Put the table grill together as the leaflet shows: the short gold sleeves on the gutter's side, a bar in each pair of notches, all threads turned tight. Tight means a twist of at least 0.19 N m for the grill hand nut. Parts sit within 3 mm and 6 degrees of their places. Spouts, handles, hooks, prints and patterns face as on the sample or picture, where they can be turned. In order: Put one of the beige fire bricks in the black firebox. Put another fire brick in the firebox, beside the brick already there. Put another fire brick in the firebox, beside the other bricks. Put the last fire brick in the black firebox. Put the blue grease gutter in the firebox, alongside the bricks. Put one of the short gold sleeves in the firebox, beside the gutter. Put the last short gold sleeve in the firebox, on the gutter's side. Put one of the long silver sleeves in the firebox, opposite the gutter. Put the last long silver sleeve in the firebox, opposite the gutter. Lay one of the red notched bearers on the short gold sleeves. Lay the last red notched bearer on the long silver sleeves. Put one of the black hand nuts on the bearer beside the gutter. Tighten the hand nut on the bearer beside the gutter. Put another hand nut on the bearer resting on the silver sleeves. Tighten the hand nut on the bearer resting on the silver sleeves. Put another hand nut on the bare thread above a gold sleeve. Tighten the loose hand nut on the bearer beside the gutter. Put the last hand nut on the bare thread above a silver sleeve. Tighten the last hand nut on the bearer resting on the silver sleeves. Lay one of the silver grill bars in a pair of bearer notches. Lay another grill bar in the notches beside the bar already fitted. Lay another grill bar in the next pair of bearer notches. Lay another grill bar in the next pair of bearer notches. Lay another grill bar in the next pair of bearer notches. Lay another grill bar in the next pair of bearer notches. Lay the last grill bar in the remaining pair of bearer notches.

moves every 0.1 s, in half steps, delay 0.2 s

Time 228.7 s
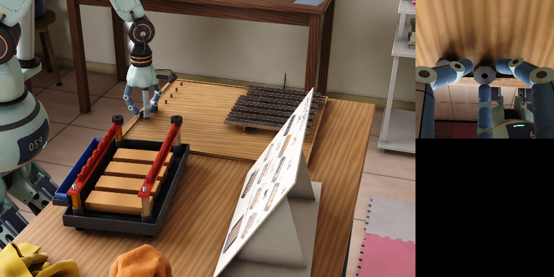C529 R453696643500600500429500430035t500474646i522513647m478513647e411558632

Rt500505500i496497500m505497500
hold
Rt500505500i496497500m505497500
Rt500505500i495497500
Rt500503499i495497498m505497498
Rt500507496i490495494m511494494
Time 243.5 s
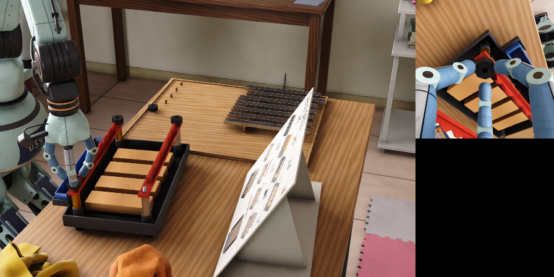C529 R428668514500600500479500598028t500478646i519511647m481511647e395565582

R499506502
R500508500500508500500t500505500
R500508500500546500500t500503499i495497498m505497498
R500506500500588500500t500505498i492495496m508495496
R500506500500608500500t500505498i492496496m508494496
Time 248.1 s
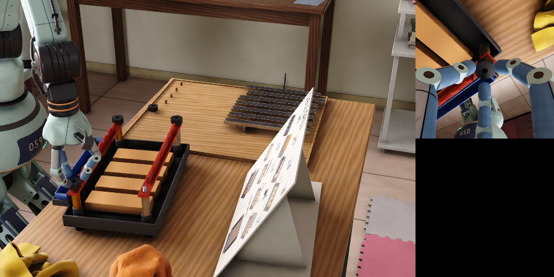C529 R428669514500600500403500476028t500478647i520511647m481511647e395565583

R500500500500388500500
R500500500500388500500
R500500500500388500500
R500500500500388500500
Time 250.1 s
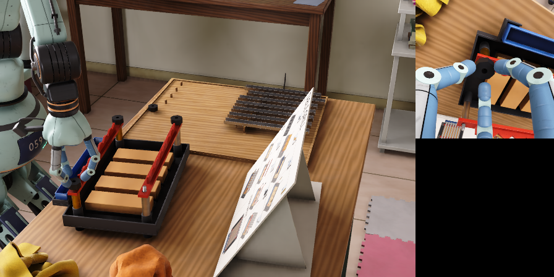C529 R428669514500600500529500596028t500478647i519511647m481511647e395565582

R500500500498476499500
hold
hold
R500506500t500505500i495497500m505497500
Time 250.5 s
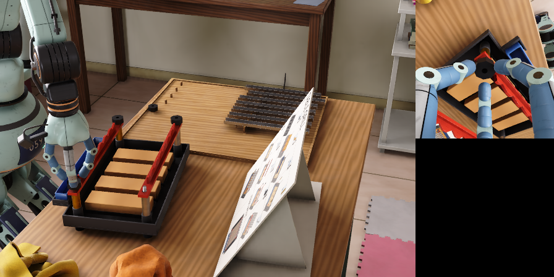C529 R428669514501600500478500598028t500478647i519511647m481511647e395565582

R500510500500508500500
R502506501502546501500t500501499i498499499m501499499
R502502501502588501500t500505497i492496496m507496496
R500504500500608500500
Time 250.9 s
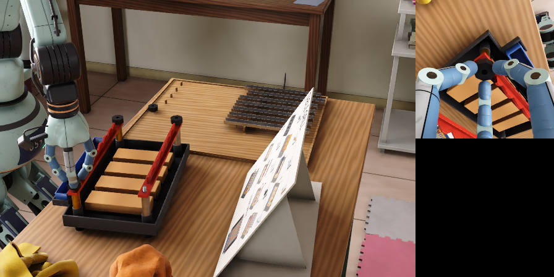C529 R428669514501600500479500598023t500481647i517510647m483510647e395565582

R498502499500612500500
R498504499500614500500t500503499i494497497m505497498
R500504500500614500500t500504499i493497497m507496497
R500504500500612500500t500505498i492496496m508495496
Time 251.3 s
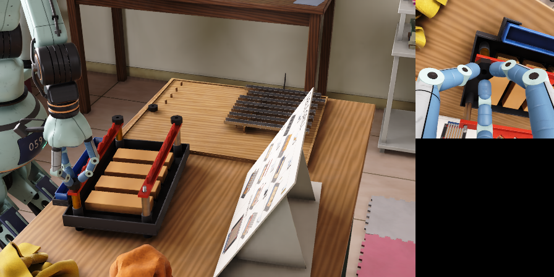C529 R428670514500600500551500586016t500484645i514508645m486508645e395565582

R500504500500612500500t500506498i491495496m509495496
R499504502500612500500t500507497i490495495m510494495
R499504502500614500500i488494494m511493494
R499504502503614500500t500508496i488493493m512493493
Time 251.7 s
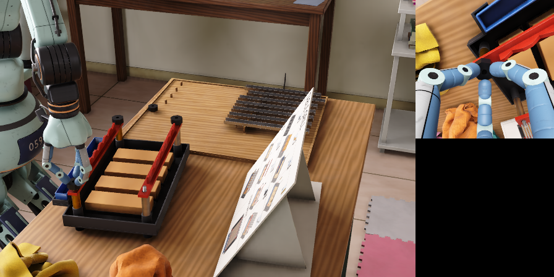C529 R429670514500600500595500530016t500485645i514508645m486508645e395565582

R499504502503612500500t500509496i487493493m513492493
R499504502500614500500i486492492m515492492
R499504502500612500500t500511495i485491491m515491491
R499504502500612500500i484491490m516490490
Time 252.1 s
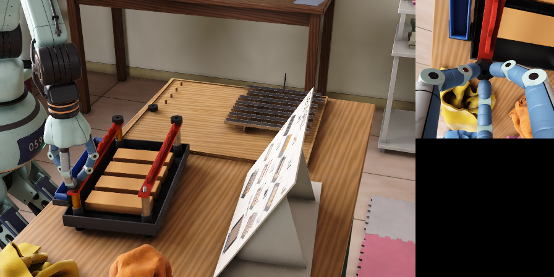C529 R428670514500600500580500440016t500485645i514508646m486508645e395565582

R499504502501612498500t500512494i483490489m517490489
R500504503501614498500t500513493i482489488m518489488
R500504503500612500500i481489488m519488488
R500504503500612500500i480489487
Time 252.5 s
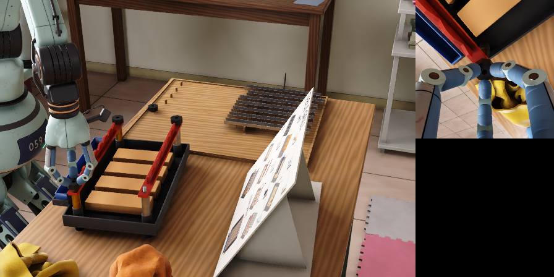C529 R428670514500600500509499400015t500485645i514508646m486509645e395565582

R500504503500612500500t500514493
R502504501501614498500
R502504501501614498500
R502504501500612500500
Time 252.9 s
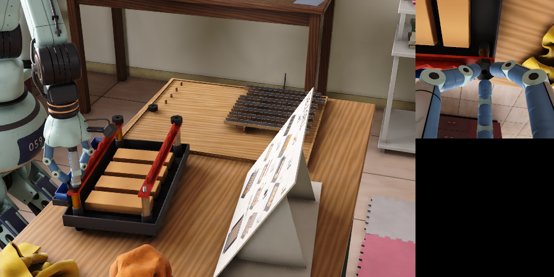C529 R428670514500600499433499426015t500485645i514508646m486509645e395565582

R502504501500612500500t500513493i481489488m519489488
R502504501500614500500
R502504501500612500500m518489489
R502504501500612500500t500512493i482490488
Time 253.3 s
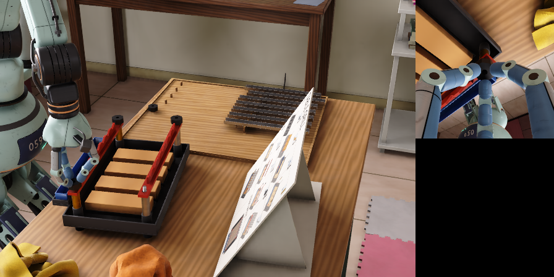C529 R428670514500600500400500501015t500485645i514508646m486509645e395565582

R502504501500604500500
R502504501500566500500
R500504500500524500500t500513493i481489488m518489488
Rt500514492i480489487m519488487
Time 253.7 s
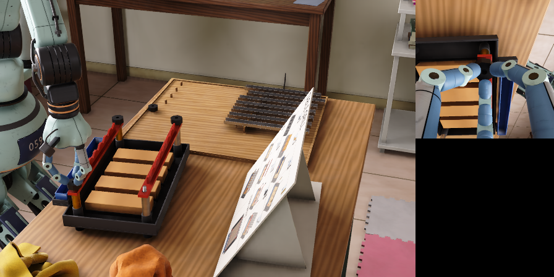C529 R428670514500600500432500573015t500485645i514508646m486509645e395565582

Rt500515492i479489486m520488487
Ri479489487
R501500498t500510495i485492491m514491491
R501494498500492500500t500500499i496498497m503498498
R501494498500456500500t500494502i504503501m496502501
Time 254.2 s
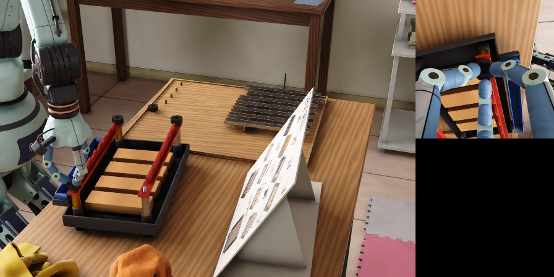C529 R428670514500600500440500580015t500485645i514508646m486508645e395565582

R500494500500418500500t500493502i505504501m494503501
R500498500500400500500i506504502
R500500500500396500500i503502501m497502501
R500500500500396500500
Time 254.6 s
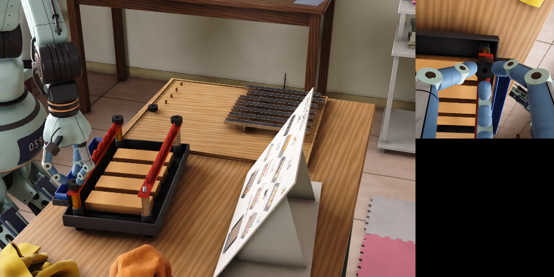C529 R428669514500600500413500550024t500479647i517510646m482510646e395565582

R500500500500396500500
R500500500500396500500
R500500500500394500500
R500500500500396500500
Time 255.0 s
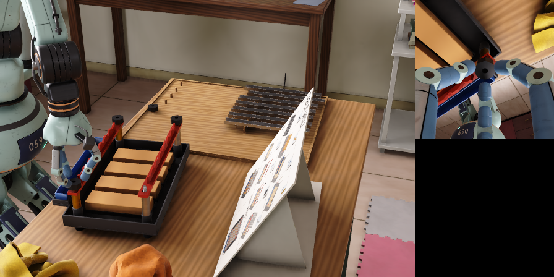C529 R428669514500600500401500484028t500478647i519511647m481511647e395565582

R500500500500396500500
R500500500502396501500
R500502500502396501500
R500502500500396500500
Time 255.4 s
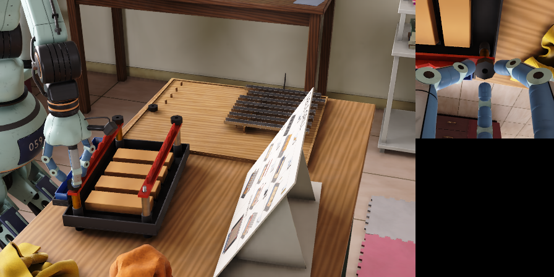C529 R428669514500600499449500414028t500478647i519511647m481511647e395565583

R500500500500396500500
R500498500500394500500
R500500500500394500500
R500500500500396500500
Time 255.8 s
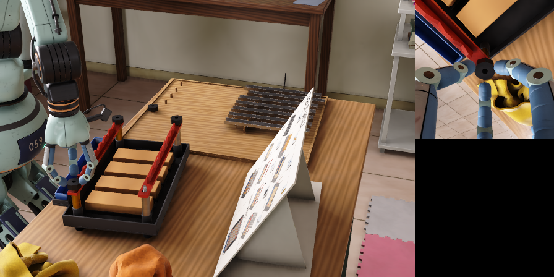C529 R428669514500600500515500401028t500478647i519511647m481511647e395565582

R500500500502398501500
R500500500502396501500
R500500500500396500500
R500500500500394500500
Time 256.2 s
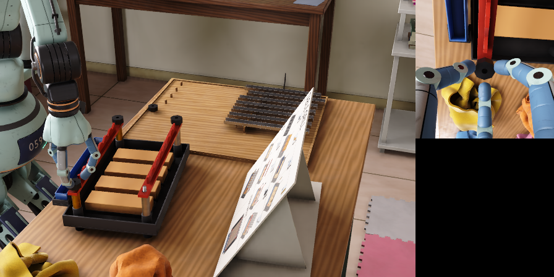C529 R428669514500600500586500448028t500478647i519511647m481511647e395565582

R500500500500396500500
R500500500500396500500
R500500500500396500500
R500500500500398500500
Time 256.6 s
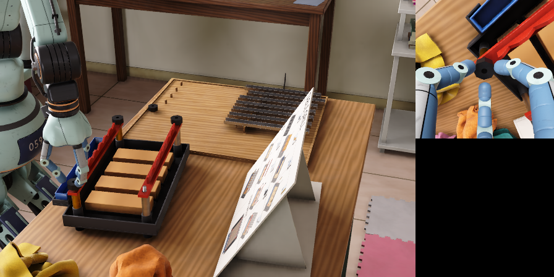C529 R428669514500600500599500515028t500478647i519511647m481511647e395565582

R500500500500396500500
R500500500500394500500
R500500500500394500500
R500500500500396500500
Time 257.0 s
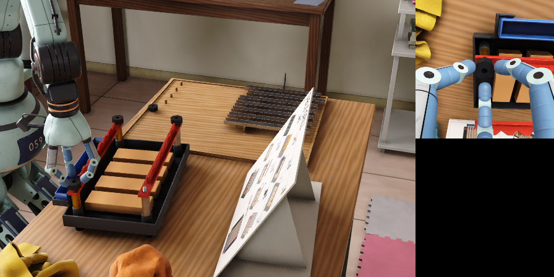C529 R428669514500600500560500580028t500478647i519511647m481511647e395565582

R500500500500402500500
R500500500500440500500
hold
hold
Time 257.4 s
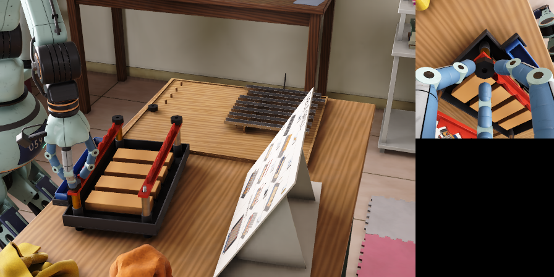C529 R428669514500600500482500598028t500478647i519511647m481511647e395565582

R500500500500500500500
hold
R500502500t500506500i496497500m504497500
R500506500
R500510500500508500500i496497500m505497500
R500506500500544500500t500506498i493496497m507496497
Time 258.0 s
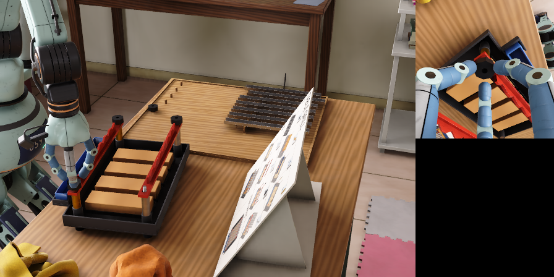C529 R428669514500600500479500598024t500481647i517510647m482510647e395565582

R500504500500584500500t500506497i492496496m507496496
R500506500500602500500t500506497i491496496m508495496
R500506500500606500500t500506497i491496496m508495496
R500506500500606500500i491495496
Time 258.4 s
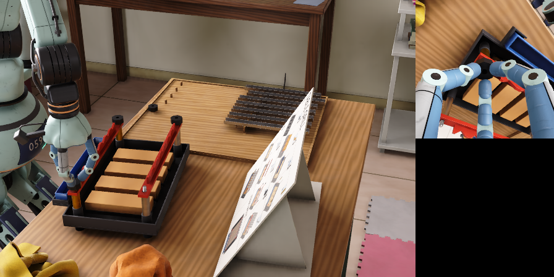C529 R428670514500600500520500598015t500486646i514508646m486509646e395565582

R500506500500610500500t500507497i490495495m509494495
R500506500500608500500
R500506500500606500500
R500506500500608500500
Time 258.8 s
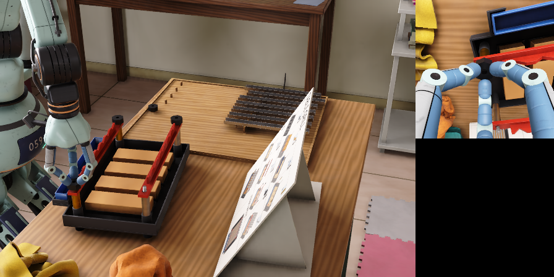C529 R429670514500600500583500555015t500485646i514508646m486508646e395565582

R499506502500608500500
R499506502500608500500
R499506502501608498500
R499506502501608498500
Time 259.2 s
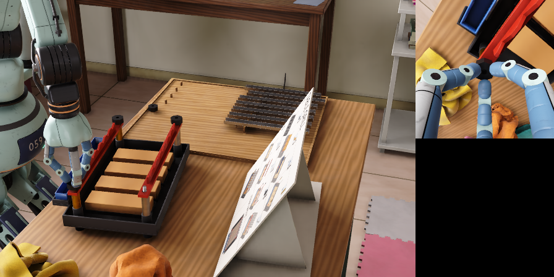C529 R429670514500600499598500479015t500486646i514508646m486508646e395565582

R499506502502608501500
R499506502502608501500
R499506502500608500500
R499506502500608500500
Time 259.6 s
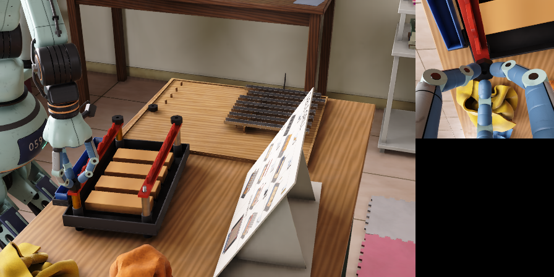C529 R428670514500600500554500416015t500486646i514508646m486509646e395565582

R499506502501608498500
R500506503501608498500
R500506503500606500500
R502506501500608500500
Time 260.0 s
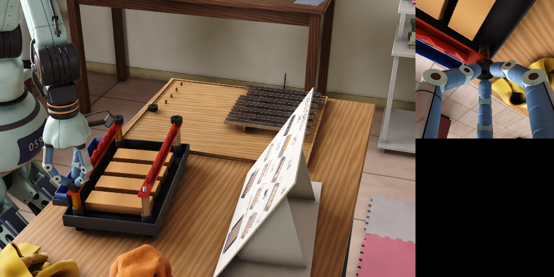C529 R428670514500600500478500403015t500486646i514508646m486509646e395565582

R502506501500608500500
R502506501500608500500
R502506501501610498500
R502506501501608498500
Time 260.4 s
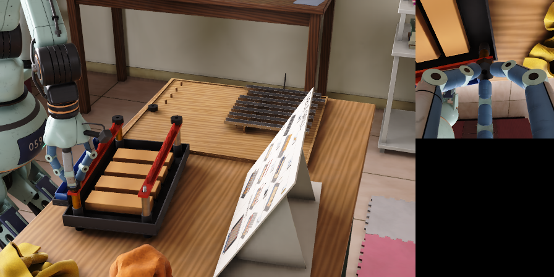C529 R428670514500600499415500447015t500486646i514508646m486509646e395565582

R500506500500606500500
R500506500500606500500
R500506500500602500500
R500506500500564500500
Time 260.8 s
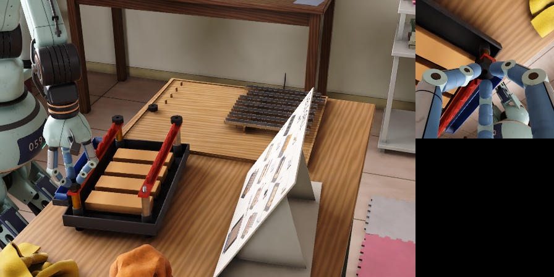C529 R428670514500600499403500523015t500486646i515507646m487510646e395565582

R500506500500524500500
hold
hold
R500500500t500506497i489498496m507493496
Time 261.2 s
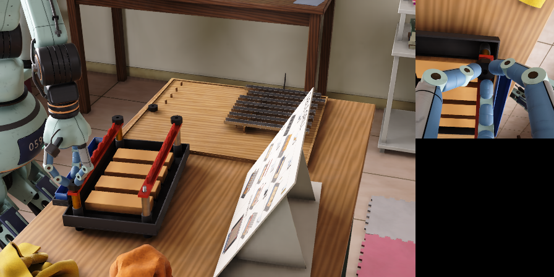C529 R428670514500600499419501558015t500486646i516505646m487510646e395565582

R500496500502494501500t500502498i493500497m504495497
R500496500502458501500t500496500i499503499m498498499
R500496500500418500500t500493501i503505501m495501501
R500496500500396500500t500492501i505505501m495503501
R500500500500394500500t500495501i504503501
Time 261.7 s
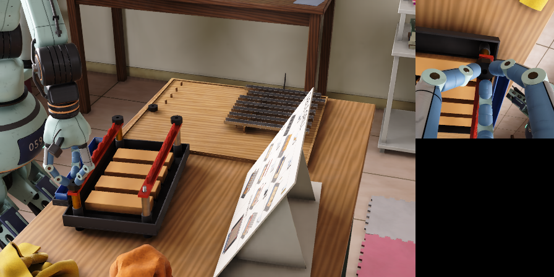C529 R428670514500600500412500547016t500485645i515507646m486509646e395565582

R500500500500394500500
R500500500500394500500m499500500
R500500500500394500500
R500502500500394500500
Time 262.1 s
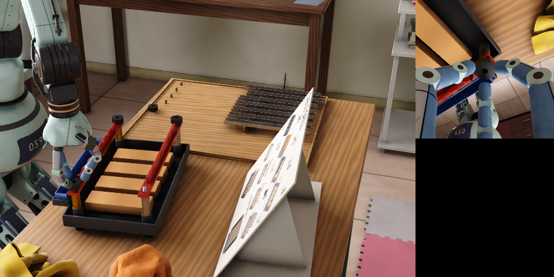C529 R428669514500600499404500471028t500478646i519511647m481511646e395565582

R500500500502396501500
R500500500502394501500
R500500500500392500500
R500500500500394500500
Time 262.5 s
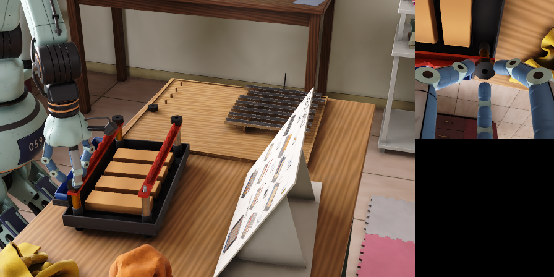C529 R428669514500600500453500412028t500477647i519511647m481511646e395565582

R500500500500394500500
R500500500500402500500
R500500500500438500500
hold
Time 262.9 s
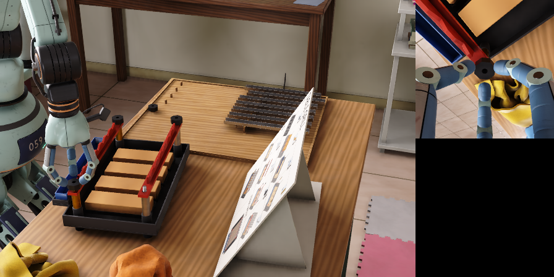C529 R428669514500600499531499405028t500477647i519511647m481511646e395565582

hold
hold
R500506500t500505500i496498500m504498500
R500510500502508501500
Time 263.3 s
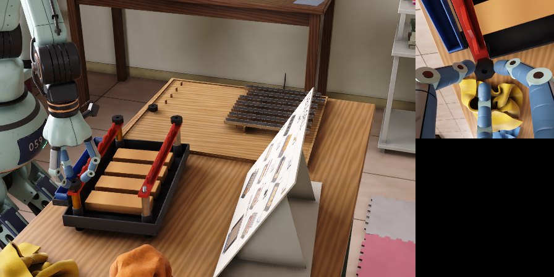C529 R428669514500600499555499417028t500477647i519511647m481511646e395565582

R500506500500544500500t500505500i496497500m504498500
R500502500500582500500t500504498i495497497m505497497
R500502500500600500500t500505497i493497496m506495496
R500504500500604500500t500506498i493496497m507495497
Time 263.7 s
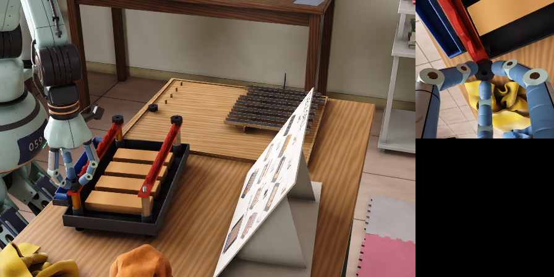C529 R428670514500600500543500410022t500481647i516509647m484510647e395565582

R500504500500606500500t500505499i492497497
R499504502500600500500t500504499i491497497m507494497
R499504502500564500500t500505498i490497496m508491496
Rt500506497i489497495m508491495
